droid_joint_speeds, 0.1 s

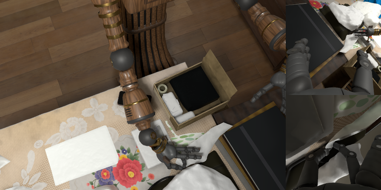R joints 33 2 37 54 -37 -119, 754 -154 783, 64 46 -61, -9 84 53, 0, tips 0 -11 146, 23 102 130, 0 5 149, -23 102 130. L joints 20 23 85 63 -69 56, 677 261 976, 55 -59 -59, -58 -78 24, 126, tips 0 76 145, 23 -74 147, 0 -74 147, -23 -74 147. Torso joints 840. Camera 888 -398 2257, -33 13 -94, 37 93 0

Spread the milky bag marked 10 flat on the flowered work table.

[0.00, 0.00, 0.00, 0.00, 0.00, 0.00, 1.00, 0.000, 0.000, 0.000, 0.000, 0.000, 0.000, 0.000, 0.000, 0.000, 0.000, 0.000, 0.000, 0.00, 0.00, 0.00, 0.00, 0.00, 0.00, 0.00, 0.000, 0.000, 0.000, 0.000, 0.000, 0.000, 0.000, 0.000, 0.000, 0.000, 0.000, 0.000, 0.000]
